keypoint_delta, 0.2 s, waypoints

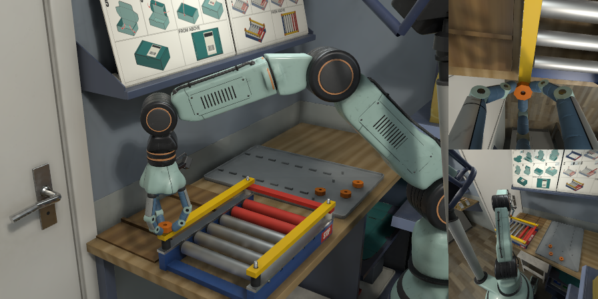R -133 568 994, 0 100 0, 50 0 -87, 24, tips 0 -21 146, 17 10 146, -17 9 146. Base. Camera 1527, 0 37 93, 100 1 0

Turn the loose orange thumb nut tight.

R501499500522500492478500510t500520490i476485484m525487485 B500500500
